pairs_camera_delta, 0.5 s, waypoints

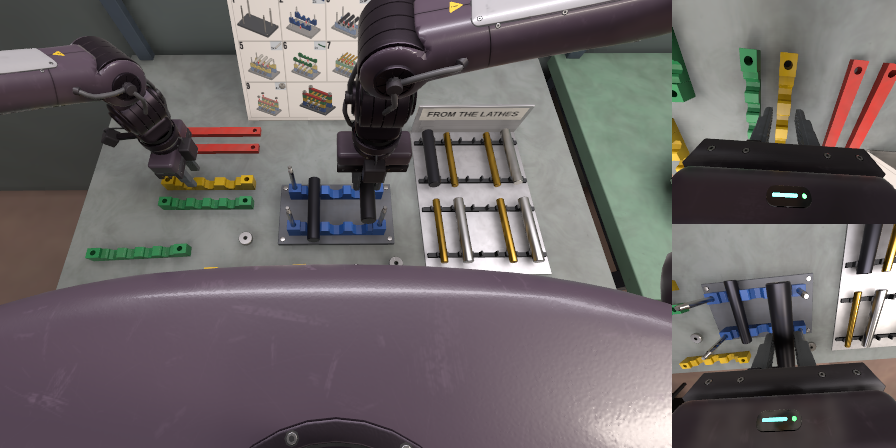R 57 -76 575, 0 38 93, 100 0 0, 27. L -327 -112 708, 0 37 93, -1 -93 37, 32. Base. Head 0 68. Camera 664, 0 -37 -93

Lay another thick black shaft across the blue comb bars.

R: position x=-56 y=+26 z=+85 rotation rx=+0.3 ry=-0.2 rz=-0.2 grip=-27 | L: position x=+0 y=+0 z=+0 rotation rx=+0.0 ry=-0.1 rz=+0.0 | base forward=+0 left=+0 turn_left=+0.0
